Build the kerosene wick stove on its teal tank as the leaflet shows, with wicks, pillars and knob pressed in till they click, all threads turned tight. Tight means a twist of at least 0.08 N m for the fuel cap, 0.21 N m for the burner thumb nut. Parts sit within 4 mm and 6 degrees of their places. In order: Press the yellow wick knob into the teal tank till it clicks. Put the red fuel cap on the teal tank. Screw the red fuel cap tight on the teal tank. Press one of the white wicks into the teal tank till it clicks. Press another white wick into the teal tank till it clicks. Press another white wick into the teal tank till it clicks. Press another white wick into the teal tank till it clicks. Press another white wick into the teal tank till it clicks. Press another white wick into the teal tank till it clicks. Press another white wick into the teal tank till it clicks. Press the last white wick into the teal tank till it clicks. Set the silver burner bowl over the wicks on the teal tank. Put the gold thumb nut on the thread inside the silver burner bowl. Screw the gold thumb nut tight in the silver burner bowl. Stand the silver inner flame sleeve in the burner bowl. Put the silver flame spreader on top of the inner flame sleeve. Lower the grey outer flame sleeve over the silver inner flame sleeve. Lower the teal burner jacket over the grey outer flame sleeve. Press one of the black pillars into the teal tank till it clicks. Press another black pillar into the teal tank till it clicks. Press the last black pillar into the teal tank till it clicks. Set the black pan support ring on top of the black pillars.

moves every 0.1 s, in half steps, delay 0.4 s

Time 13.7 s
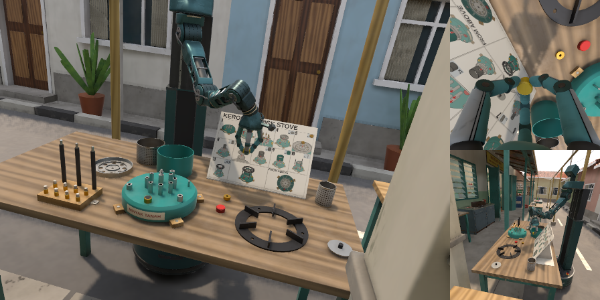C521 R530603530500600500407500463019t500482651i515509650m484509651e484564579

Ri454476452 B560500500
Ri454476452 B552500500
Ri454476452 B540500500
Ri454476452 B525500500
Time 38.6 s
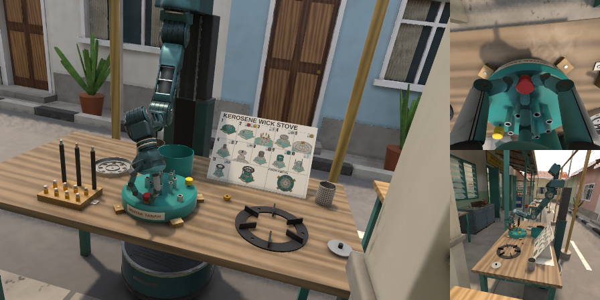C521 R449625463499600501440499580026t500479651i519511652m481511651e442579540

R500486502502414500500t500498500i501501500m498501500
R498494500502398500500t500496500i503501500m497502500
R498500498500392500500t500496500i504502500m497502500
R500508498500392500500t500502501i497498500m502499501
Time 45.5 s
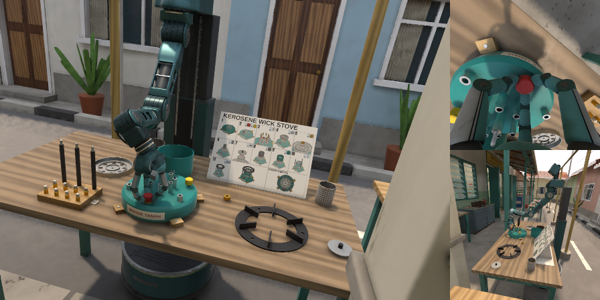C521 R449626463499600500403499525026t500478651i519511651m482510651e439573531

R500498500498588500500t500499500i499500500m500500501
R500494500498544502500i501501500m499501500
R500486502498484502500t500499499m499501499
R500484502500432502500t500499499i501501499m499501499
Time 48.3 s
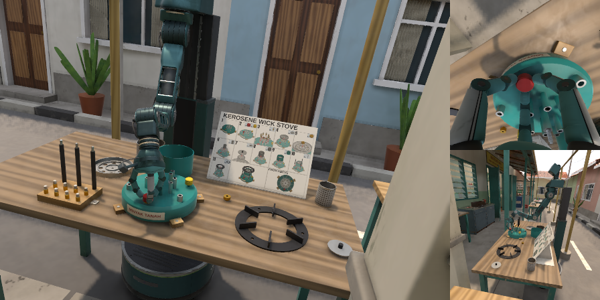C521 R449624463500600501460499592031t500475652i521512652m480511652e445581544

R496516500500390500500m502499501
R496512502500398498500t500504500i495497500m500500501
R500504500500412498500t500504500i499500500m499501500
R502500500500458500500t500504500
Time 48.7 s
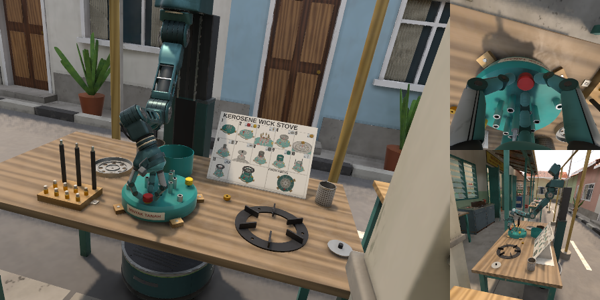C521 R450624463499600500409499542037t500471652i523513652m479512652e441577537

R502500500500518500500t500504498i492495496m507496497
R500500500500568500500t500511494i481489490m518490491
R498500500500596500500t500518491i472484483m526485485
R500498502500608500500t500516493i476486486m522488488
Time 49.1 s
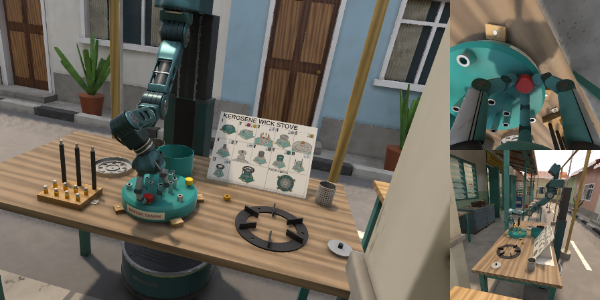C521 R449626463500600499403500477032t500476653i521512653m479512653e439568526

R500498502500610500500t500517492i475485484m523487486
R502498502500610500500t500519491i474485484m524486485
R500498502496612502500t500518491i475486485
R500498502496604502500t500509496i487493494m512493494
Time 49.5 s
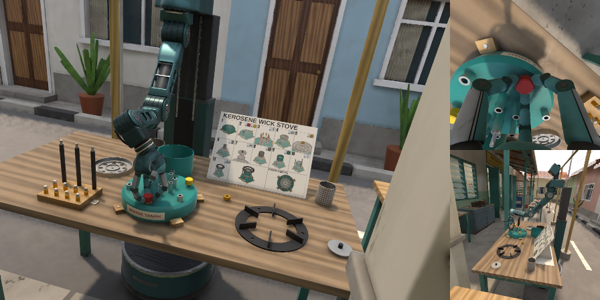C521 R449626463499600500403499525026t500478651i518511652m482510651e439572531

R500498500496590500500t500499500i499500500m500500501
R502494500498544500500t500499500i501500500m499501500
R500486500496484502500t500498500i501501500m499501500
R500484500498432502500t500498500i501501499m499501499
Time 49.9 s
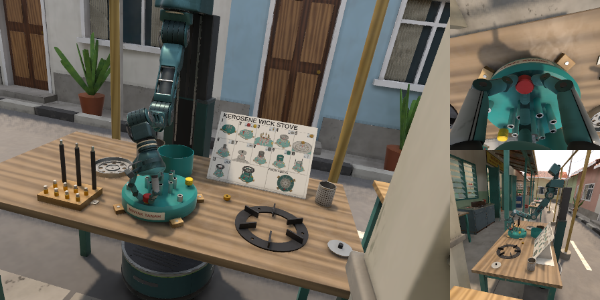C521 R449626463500600501447498585026t500478651i518510652m482510652e443580541

R498486500498404502500t500498500i502501499m497501499
R498496500500394500500t500496500i505503499m493504499
R500504500500390500500t500499500i502501500m497502500
R500510498500390500500t500503501i497498501m503498501
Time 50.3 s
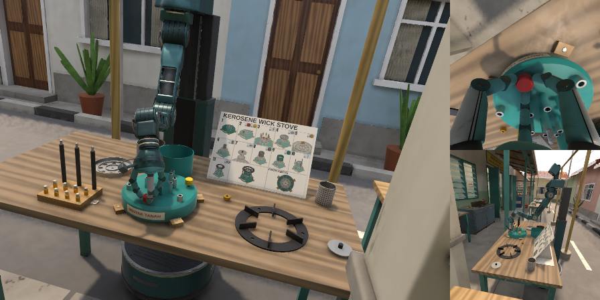C521 R449625463500600500461500592031t500475652i521512653m480511653e445581544

R496516500502390500500t500503501i497498501m501499502
R496514502502400498500t500504500i496498500m498501501
R500504500500412498500t500501499i498499499m501499499
R502500500500456500500t500506498i491495496m509495496
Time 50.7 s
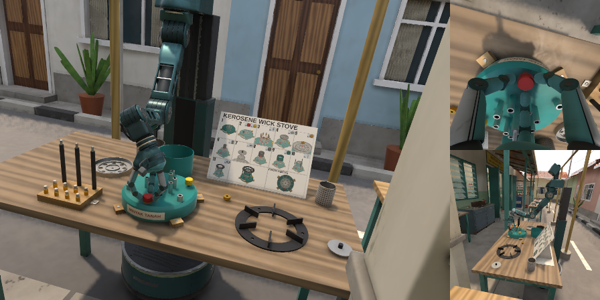C521 R450624463499600500409499541036t500472652i524514652m479512651e441577537

R502498500500518500500t500514494i481489490m519489491
R500500500500570500500t500517492i477487487m522487488
R500500500498596500500t500513494i482490490m517490491
R500498500498606500500t500513494i481489489m518490490
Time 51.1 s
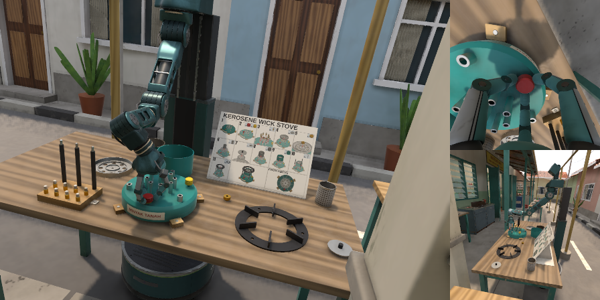C521 R449626463500600500403500476031t500476652i521512653m480512652e439568526

R500498500500610500500t500515493i479488488m520488489
R502500502500610500500t500519491i478487487m522487486
R502498502496610502500m523487485
R500498502496602502500t500509496i489493494m512493494
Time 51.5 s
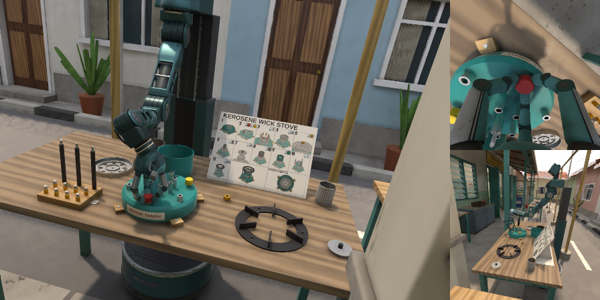C521 R449626463499600500403499525026t500478651i519511652m482510651e439572531

R500498500498590500500t500499500i499500500m500500501
R502500500498562502500t500499500i501501500m499501500
R500498500496532502500t500498500i501501500m499501500
Rt500498500i501501499m499501499
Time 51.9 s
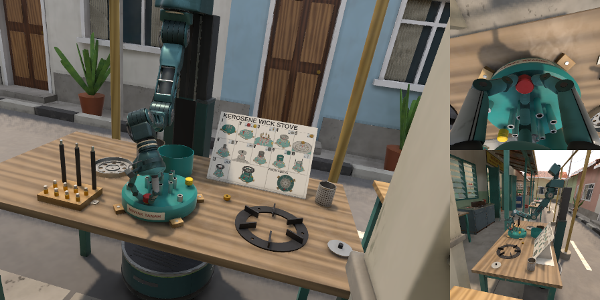C521 R449626463499600501447499585026t500478652i518510652m483510652e443580541

Rt500497500i502501499m498501499
Rt500495500i504503500m494503500
Rt500497500
R502498500500492500500
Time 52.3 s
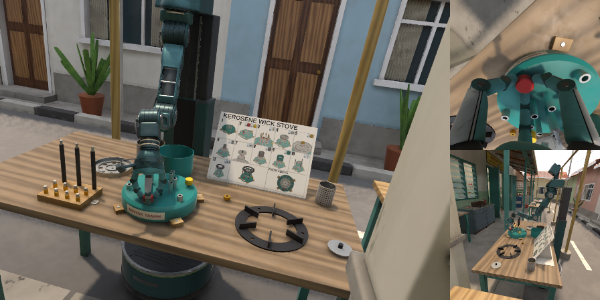C521 R449626463500600500481500598031t500475652i521512652m480512653e446582545

R500492502502466500500i502501501
R500486500502438500500
R498488502502412500500t500499500
R497494506500396500500
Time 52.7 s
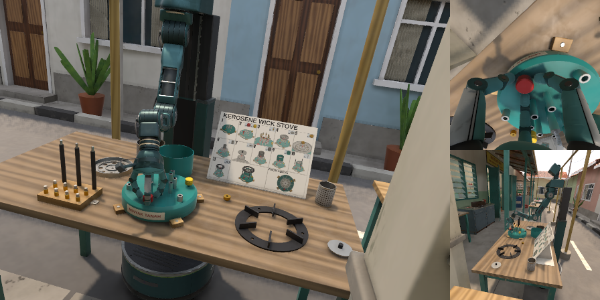C521 R449626463500600500481500598040t500471652i524514652m475514652e446582545

R499502506500390500500m496503501
R500506500500390500500t500502501i497498500m502499501
R498514498500390500500t500508501i495497500m504498501
R494516502502392498500t500504500m503498501
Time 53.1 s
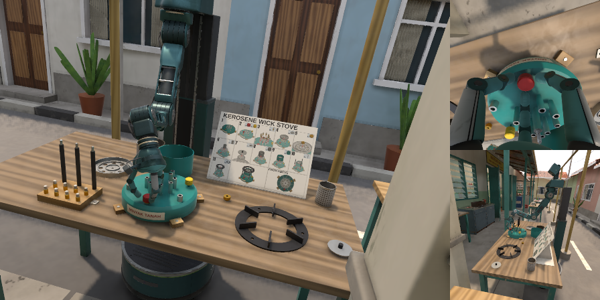C521 R449624463499600501439499579040t500470652i526515653m477513652e443580542

R496508502500404498500t500506500i495497500m499500500
R500500500500430498500t500504499i495497498m506497498
R502500500500492500500t500512495i485491493m515491493
R500500500500552500500t500519491i477487487m523487487
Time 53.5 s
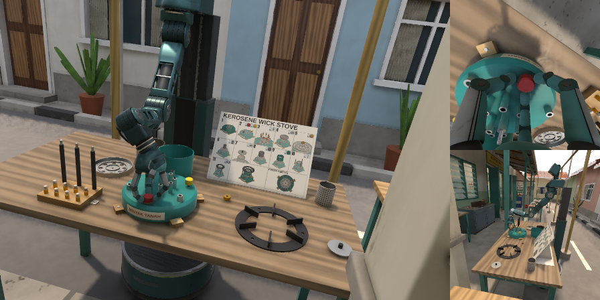C521 R450625463498600500403498523036t500473653i523513653m479512652e440573532

R500498500500594500500t500515493i482489490m518489490
R500498500500612500500
R500498500500620500500t500516492i480488488m520489488
R500498502498618500500t500519491i478487487m522487486
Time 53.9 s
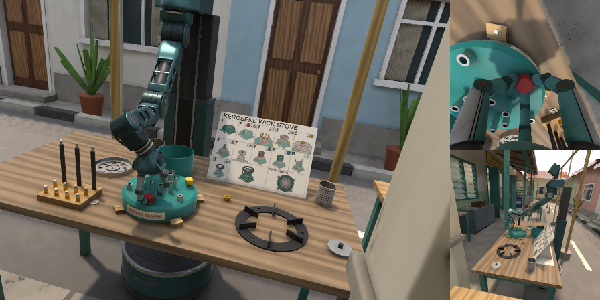C521 R449626463499600500401499485027t500478652i519511652m482510652e439567525

R502498502496608502500t500521489i477486485m525485483
R500496500496588500500
R500496500498552500500i476486485
Ri479487486
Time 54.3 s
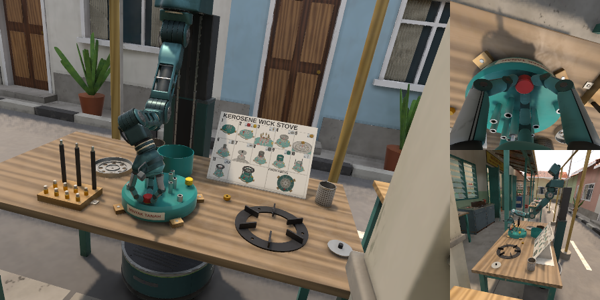C521 R449627463500600502419499558026t500478652i518511652m482510652e440576536

R506498498498506502500i481488488m525485483
hold
R502500500500500500500
Ri482488489m525484483
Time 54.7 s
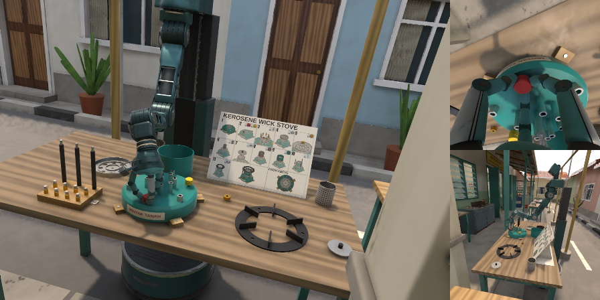C521 R448626463500600501456499590025t500476652i516509651m482510652e443581543

Ri482488489m524484483
Ri482488489m524483483
R500500500500500500500i482488489m524483483
Ri482488489m524483483
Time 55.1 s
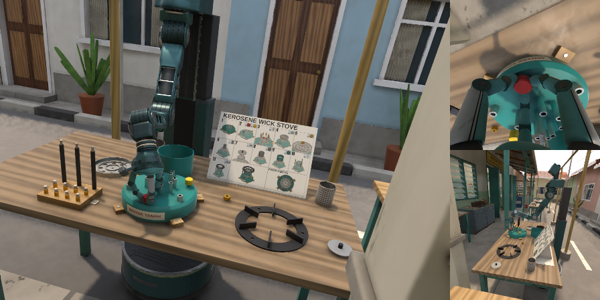C521 R448626463501600502456499590025t500476652i516509651m482510652e443581543

Ri483488489m524483483
Ri483488489m524482482
Rt500521491i484489491m522484485
R502498500498502502500t500510496i493495496m510492494
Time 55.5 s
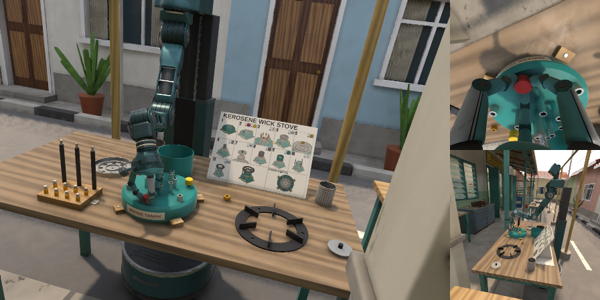C521 R448626463501600502455499589025t500476652i516509651m482510652e443581543

R506498498496502504500t500499500i500500501m500500501
R506498498496500502500i501500500m499500500
R506498498498498502500t500499500i501501500m499501500
R506500499t500498500i502501499m499501499
R506500499m498501499
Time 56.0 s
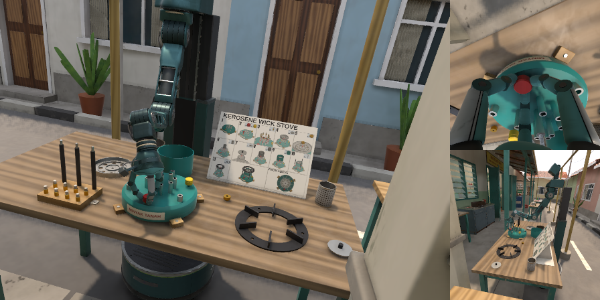C521 R448626463501600502455499589026t500475653i516509651m482511653e443581543

hold
Rt500501500m498501499
hold
R506492501m498501498
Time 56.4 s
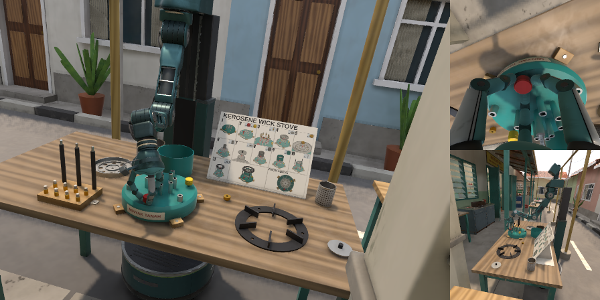C521 R448626463499600501454499589031t500473653i518511651m480512653e444581543

R506480501t500502500i502501502m500500499
R500462502498502500500t500506500i499499502
R488450503498506500500m499501501
R458458503500516500500i499499500m499500500
R430480506500524500500t500507497i492495496m509495497
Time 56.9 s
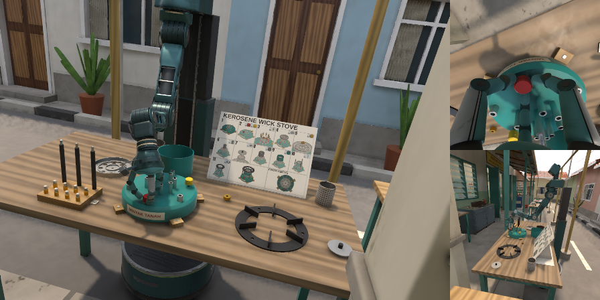C521 R448625463499600501455499589032t500473653i519511651m479512652e444581543

R404502508500532500500t500502500i498499500m503498500
R393512511500538500500m503498501
R386514509500542500500t500504499i495497498m504497498
R386516509500542500500t500499500i501501500m501500500
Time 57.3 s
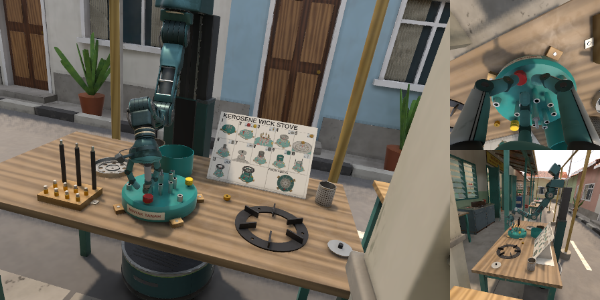C521 R444617463500600500461500592027t500479653i518511652m479512652e443580542

R386516509500542500500i502501501
R386514509500542502500m498501502
R396512509500536502500
R408512508500530502500
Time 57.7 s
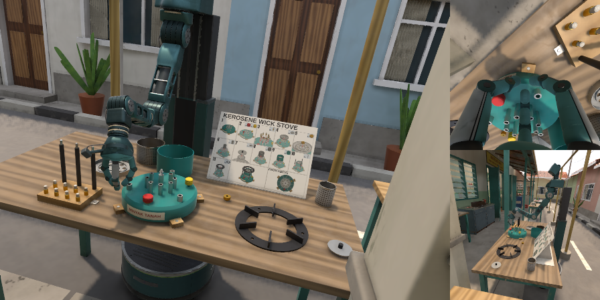C521 R422619465500600500487500599016t500484651i513508651m485509651e436581544

R430508506500522502500
R454506504500514502500
R478502502
R492500501500502500500
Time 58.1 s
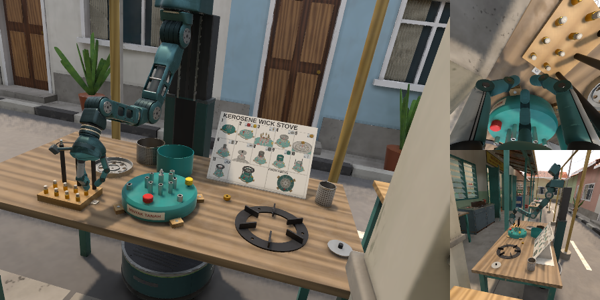C521 R400622467500600501514499599022t500481652i517510653m483510653e428579544

hold
hold
hold
hold
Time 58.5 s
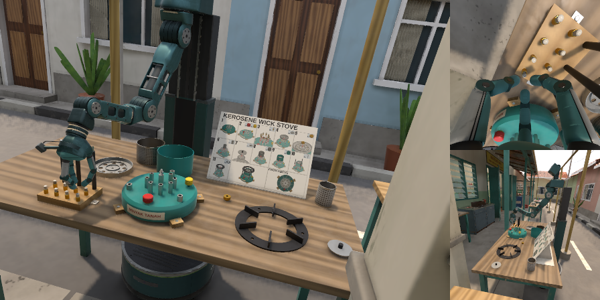C521 R391623468500600500523500597022t500481652i517510653m483510653e424578543

hold
hold
R502498498
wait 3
R498514500500504500500
R498528498500506500500
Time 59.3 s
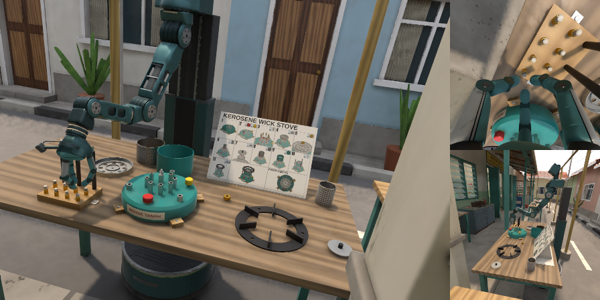C521 R391623468500600501523499597022t500481652i517510653m483510653e424578543

R500546498500506500500
R500554498498504500500t500502500i497499500m503498500
R500552500t500504500i496497500m505497500
R500538500t500504500i495497500
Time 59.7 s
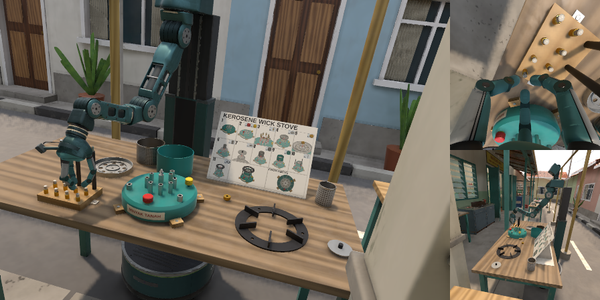C521 R391625468500600501525499597022t500481652i517510653m483510653e424578543

R500522500t500504501i495497500m505497500
Rt500504501i495497500m505497500
Rt500505500i499499500m503498500
Rt500502499i497498499m503498499
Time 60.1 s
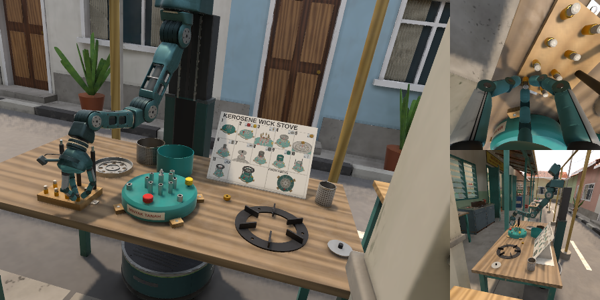C521 R391635467500600500527500596016t500483652i514508653m486508653e425578543

Rt500519488i475486482m524486482
Rt500534474i459476458m541477458
Rt500542462i453473438m547473438
R500498500500502500500t500541463
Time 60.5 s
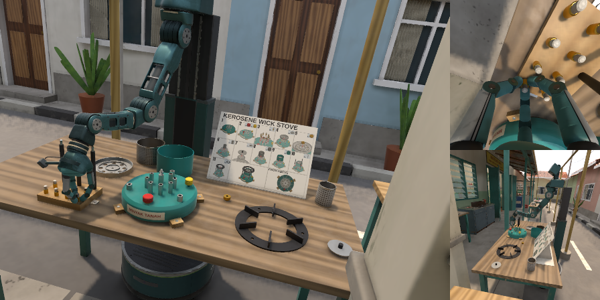C521 R391636467500600500527500596010t500487654i512507654m489507654e425578544

Rt500540464i454473440m546474440
hold
R500498500t500539465
R500488500
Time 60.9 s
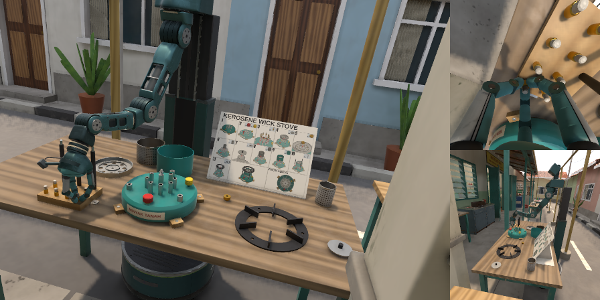C521 R391636467500600500527500596005t500489651i510506652m491505652e425578544

R500476500
R502458500500498500500
R508444503500496500500
R533436511500490500500
R562438521500482500500
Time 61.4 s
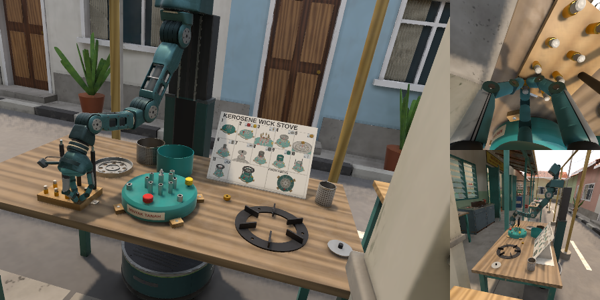C521 R391635467500600500528500596005t500490651i510506652m491505652e425578544

R585444529502474500500
R597448532502468500500
R601452534502466500500
R603452536502464500500
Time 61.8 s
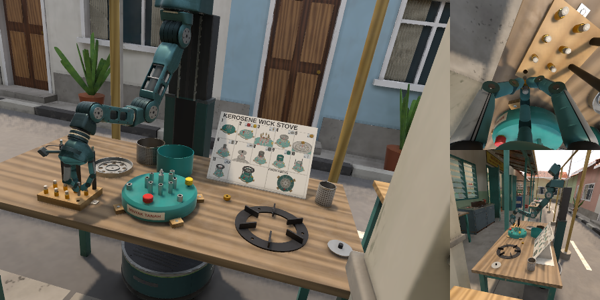C521 R394625468500600500525500597005t500490651i510506652m491505652e426579544

R601452536502464500500
R603452534502462498500
R597456532502464498500
R587464529502466498500
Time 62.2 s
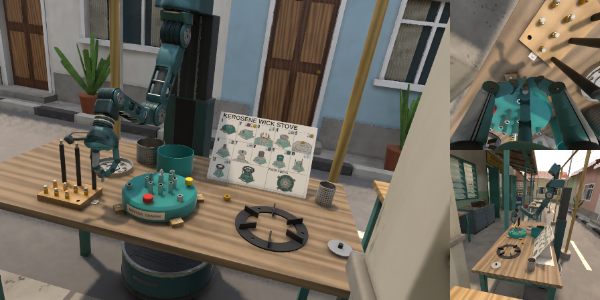C521 R412614474499600500504500600005t500490651i510506652m491505652e433583549

R566492523500474498500
R545520514500482498500
R523534508
R508530501
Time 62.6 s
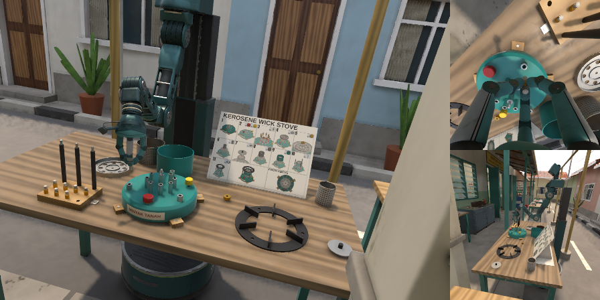C521 R433604481499600500479500598005t500490651i510506652m491505652e439585552

R500520500
hold
hold
hold
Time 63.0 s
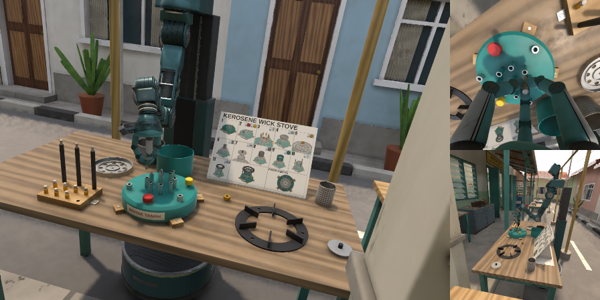C521 R443606485500600500466500594005t500490651i510506652m491505652e442587555

hold
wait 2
R500508498504500502500t500539466i453474440m547475440
R502516498508500503500
R502522498i453474440m547475440
